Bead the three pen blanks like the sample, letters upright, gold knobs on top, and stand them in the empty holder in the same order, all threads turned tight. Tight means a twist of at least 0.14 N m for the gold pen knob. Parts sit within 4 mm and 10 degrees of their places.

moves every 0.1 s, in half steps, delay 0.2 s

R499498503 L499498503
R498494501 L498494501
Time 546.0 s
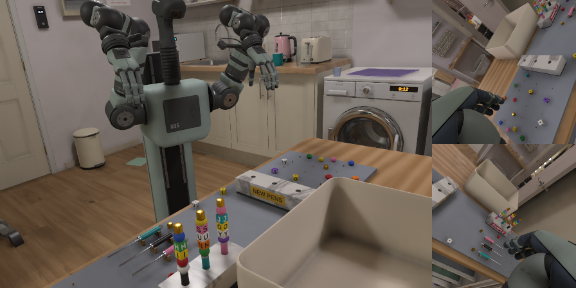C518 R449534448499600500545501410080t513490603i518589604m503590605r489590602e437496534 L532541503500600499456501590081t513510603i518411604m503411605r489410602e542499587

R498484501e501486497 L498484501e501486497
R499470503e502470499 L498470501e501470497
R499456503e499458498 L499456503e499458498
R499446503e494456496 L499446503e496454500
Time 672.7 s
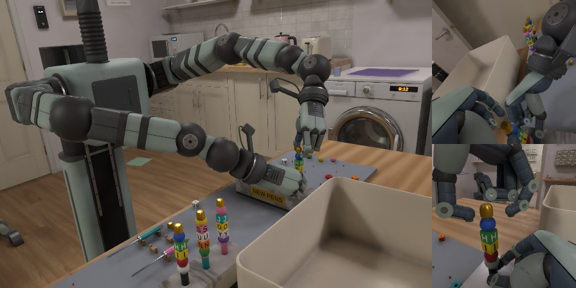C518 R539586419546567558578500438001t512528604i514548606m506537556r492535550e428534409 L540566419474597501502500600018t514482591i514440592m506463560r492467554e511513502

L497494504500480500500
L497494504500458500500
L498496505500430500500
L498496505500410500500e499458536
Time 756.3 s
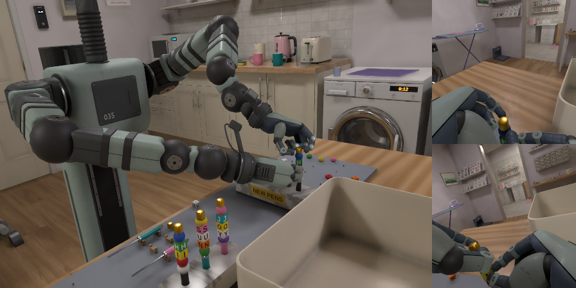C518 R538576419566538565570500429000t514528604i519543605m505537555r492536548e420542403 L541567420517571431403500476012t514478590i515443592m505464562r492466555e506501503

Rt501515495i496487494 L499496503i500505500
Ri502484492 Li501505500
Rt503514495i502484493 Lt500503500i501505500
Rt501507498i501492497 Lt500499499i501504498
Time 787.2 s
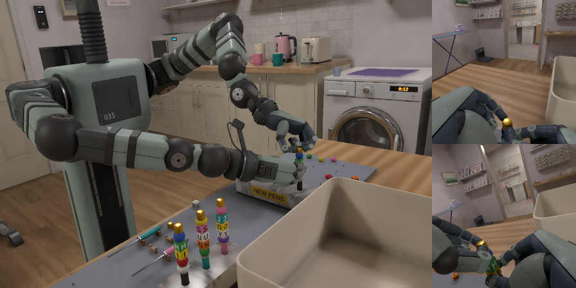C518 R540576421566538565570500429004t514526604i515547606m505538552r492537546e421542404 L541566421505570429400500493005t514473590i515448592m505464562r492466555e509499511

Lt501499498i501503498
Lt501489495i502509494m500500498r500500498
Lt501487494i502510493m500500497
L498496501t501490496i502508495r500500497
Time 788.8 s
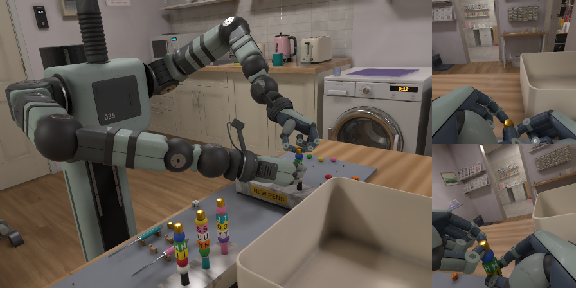C518 R540576421566538565570500429004t514526604i514547606m505538553r492537547e421542404 L541566420475571434407500536003t516473591i516453591m505463553r492465548e516502523

Rt503530486i506471482 L496496495500556500500t502477484i505520486r500499499
Rt504534482i507469480 L494496496498556501500t501476482i505520485r500499499
Rt505538479i508467477 L495496498498558501500
Rt505540477i509466475 L495496498500558500500t500475481i505519486
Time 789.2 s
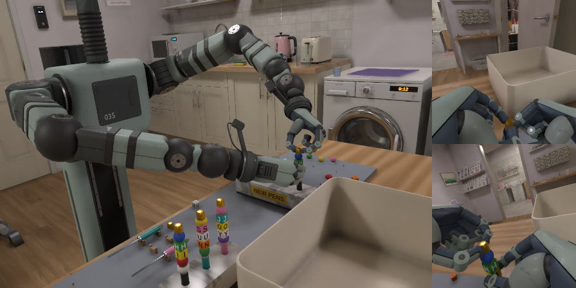C518 R540576420566538565570500428004t514524604i514545605m505538553r492537547e421542404 L541566420450571450429500570003t518474592i516454591m505463553r492464547e519508524

R501498506i508466475 L492496497500550500500
L492496497501540502500
L491496500501526502500
Lt500478485i504516489
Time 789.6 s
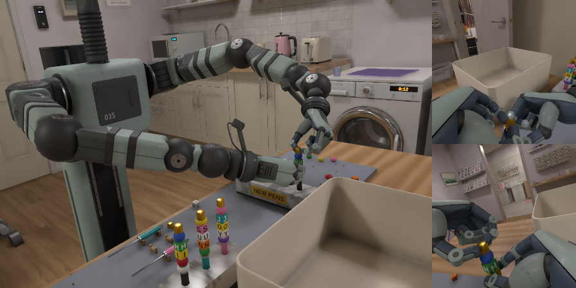C518 R540576420566538565570500429004t515524604i514545605m505538553r492537547e421542404 L541566420436571472460501592003t518474592i516454591m505463553r492464547e519518516

L492496502t500492496i501507496
Lt501501501i500500499
R500498504 Lt501502501
R500498504 Li500499499
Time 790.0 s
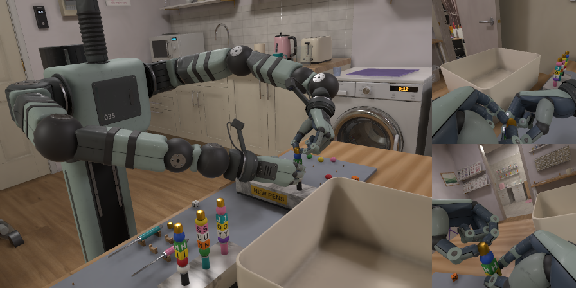C518 R540575421566538565570500429004t514525604i514545605m505538553r492537547e421542404 L540566420433571477468501595002t517473592i515453591m505463553r492464547e518523511

L496500500t501501500i500499500
Lt501503499i499497500
Rt504534483i507470481 Lt500505499i499493501m500501502r500501502
Rt502527488i505476487m500500499r500500499 L496498502t498507498i499490501m500500505r500502505
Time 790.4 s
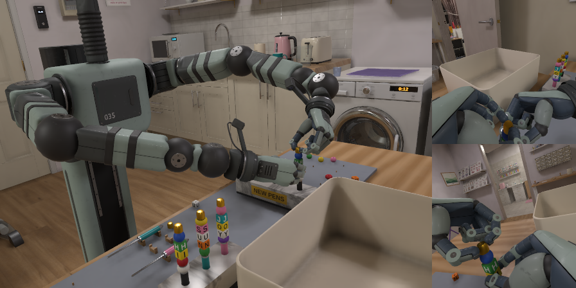C518 R540575421566538565570500429003t514526604i514545605m505538553r492537547e421542404 L540566420433571477468500595006t518476593i516452590m505463553r492464547e518523511

Rt501519493i503483492 Lt497505499i499491501m500500506r500502506
Lt497502499m500500505r500502505
Lm500500505r500501504
Lt499499500r500500503
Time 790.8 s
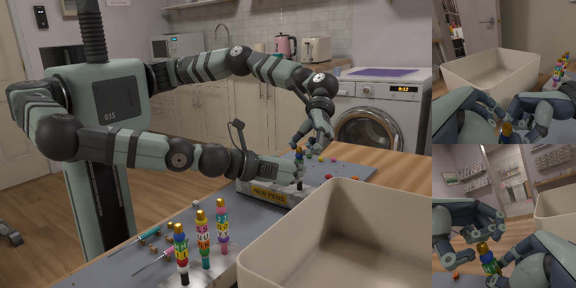C518 R540576421566538565570500429004t513526604i514547605m505538552r492537546e421542404 L540566420433571477468500595017t516482591i514442592m505463558r492466552e518523511

Lt499499500
R496498500 L499498503500498500500m500500501
L499496503500478500500
L498492505500456500500
L495490509499436498500
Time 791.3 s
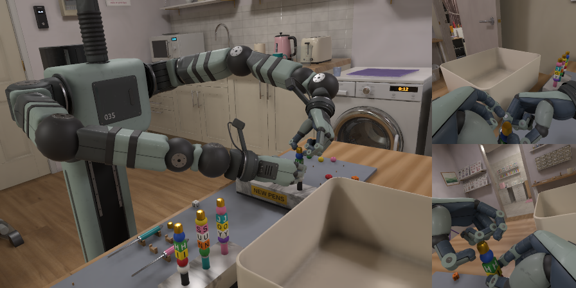C518 R540576421566538565570500429004t513526604i514547606m505538552r492537546e421542404 L540566420433571477467500594017t514481591i514441592m505463562r492466555e518523511

L495494509500422500500
L495498507502412499500
L494502505502402499500
L491504504502396499500t500498500i500502500
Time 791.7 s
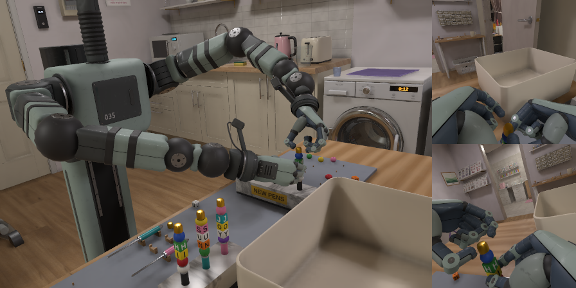C518 R540575421566538565570500429004t513526604i514547606m505538552r492537546e421542404 L541565420449570450430500572017t514481591i514441592m505463562r492466555e519508523

L490502503501410497500t500497499i500503499
Rt503517494i503481491m500500501r500500501 L493500499500432496500t500491497i501509497m500500498r500500499
L495502498501462497500t500498500i500501500m500500501r500500501
L497502499500486500500t501495499i501505499m500500499r500500499
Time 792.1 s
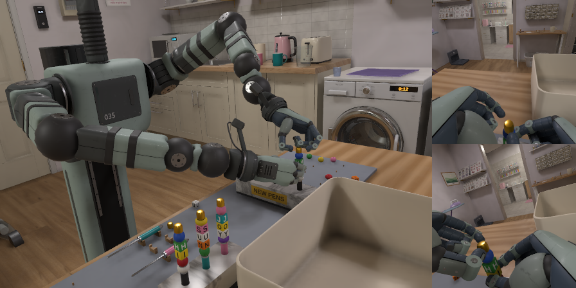C518 R540575421566537565570500429004t513526604i514547606m505538552r492537546e421542404 L541566421492570429401499510015t514480591i514442591m505463562r492466555e511498517

Lt500503501i499497501m500500501r500500501
hold
hold
Li500498501
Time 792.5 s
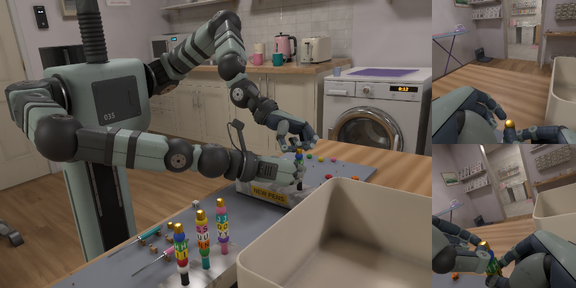C518 R540576421566537565570500429004t513526604i513547605m506538553r492537547e421542404 L541566421505570429400500493008t514475590i515447590m505463561r492466555e508497511

Lt500500501i500500501
Lt500496500i500504500
Li500505500
Lt501495500i501505500
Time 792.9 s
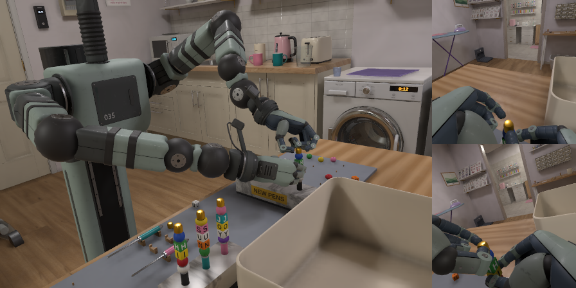C518 R540576421566537565570500429004t513526604i513547605m506538553r492537547e421542404 L541566421505570429400500493012t514478590i514443592m505463562r492466556e508497510

L496498500i501505500
Lt500503500i501505500
L498498501i501505500
L500500500500512500500t500500499i500502499
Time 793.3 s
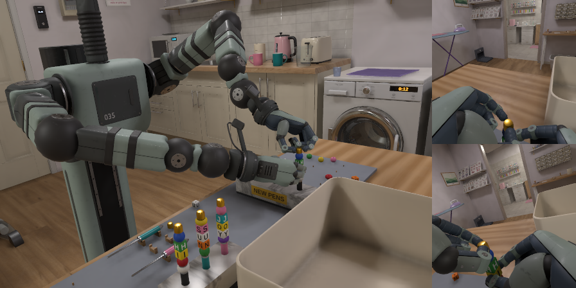C518 R540576421566537565570500429004t513526604i513547605m506538553r492537547e421542404 L541566420505570429400500493005t515474591i515449592m505463562r492466556e508497510

L500500500500528500500t501489495i501509494m500500499r500500498
L500498500500542500500t502480490i503516488m500500497
L500498500500550500500t503477487i505519485r500500497
L499496498498554501500t503478487m500500497
